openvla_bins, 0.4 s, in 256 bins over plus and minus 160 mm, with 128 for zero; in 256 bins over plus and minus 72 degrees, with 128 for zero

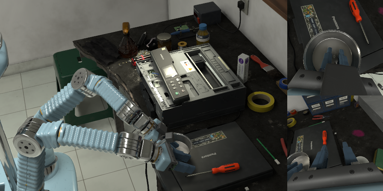R 143 220 1495, 84 31 44, 20 59 -78, 42. L 112 197 1723, 73 61 31, -18 62 -77, 20. Camera 1298, -7 -79 -62

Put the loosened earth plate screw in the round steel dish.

128 128 128 128 128 128 114 126 112 116 128 128 128 54
